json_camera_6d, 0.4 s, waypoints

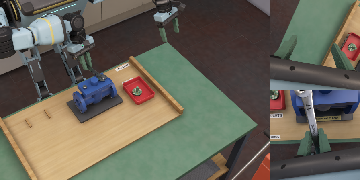R -209 -107 1651, 21 82 53, -70 50 -50, 17. L 162 -252 1708, 26 80 54, -65 56 -52, 80. Base. Camera 1341, 5 -65 -75
{"right": {"position": [-0.209, -0.107, 1.651], "rotation": [0.677, 0.264, -0.688, -0.705, 0.502, -0.501], "gripper": 0.017}, "left": {"position": [0.162, -0.252, 1.708], "rotation": [0.718, 0.218, -0.661, -0.647, 0.558, -0.519], "gripper": 0.080}, "base": [0.000, 0.000, 0.000]}

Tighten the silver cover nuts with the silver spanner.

{"right": {"position": [-0.179, -0.121, 1.665], "rotation": [0.419, 0.379, -0.825, -0.901, 0.284, -0.328], "gripper": 0.000}, "left": {"position": [0.162, -0.252, 1.708], "rotation": [0.718, 0.219, -0.661, -0.648, 0.558, -0.519], "gripper": 0.080}, "base": [0.000, 0.000, 0.000]}
